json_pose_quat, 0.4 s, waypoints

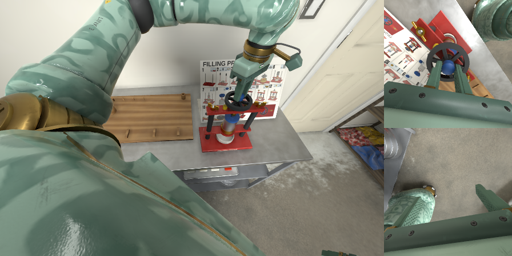R 352 -449 722, -1 0 -100, 0 -100 0, 110. L 481 136 1079, 0 0 -100, -98 18 0, 26. Base. Head 40 55. Camera 125 46 1358, 44 37 -82, 64 -77 0
{"right": {"position": [0.352, -0.449, 0.722], "rotation": [0.001, -1.000, 0.000, 0.003], "gripper": 0.110}, "left": {"position": [0.481, 0.136, 1.079], "rotation": [0.003, 0.640, -0.769, 0.000], "gripper": 0.026}, "base": [0.000, 0.000, 0.000], "head": [0.695, 0.954]}

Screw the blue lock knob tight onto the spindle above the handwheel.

{"right": {"position": [0.351, -0.449, 0.722]}, "left": {"position": [0.480, 0.136, 1.077], "rotation": [0.003, 0.223, -0.975, 0.001], "gripper": 0.017}}
